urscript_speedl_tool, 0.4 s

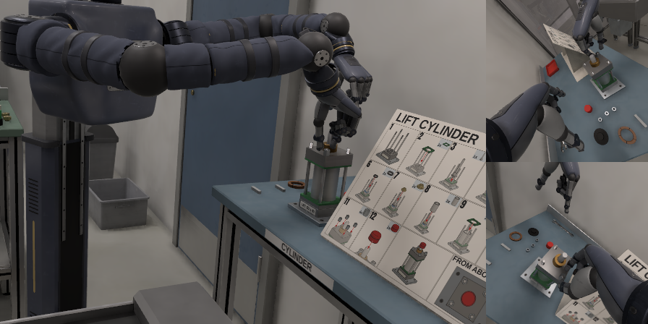R 202 252 1142, -6 99 9, 82 0 58, 11, tips 15 28 124, 15 65 125, 6 43 74, -10 40 66, -21 39 59. L 272 211 1356, 0 100 0, -46 0 89, 70, tips 15 12 123, 15 -103 124, 6 -43 75, -10 -40 66, -22 -39 59. Base. Camera 427, 2 26 97, 100 -9 0

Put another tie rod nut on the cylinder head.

speedl(in_tool([0.011, -0.023, -0.062, -0.07, 0.06, 0.15]), a=5) # right
rq_move(224) # right
set_thumb([0.000, 0.000, 0.000]) # right
set_index([0.000, 0.000, 0.000]) # right
set_middle([0.000, 0.000, 0.000]) # right
set_ring([0.000, 0.000, 0.000]) # right
set_little([0.000, 0.000, 0.000]) # right
speedl(in_tool([0.000, 0.000, 0.000, 0.00, 0.00, 0.00]), a=5) # left
rq_move(114) # left
set_thumb([0.000, -0.031, 0.003]) # left
set_index([-0.002, 0.036, 0.002]) # left
set_middle([0.000, 0.000, 0.000]) # left
set_ring([0.000, 0.000, 0.000]) # left
set_little([0.000, 0.000, 0.000]) # left
set_base([0.000, 0.000, 0.000])
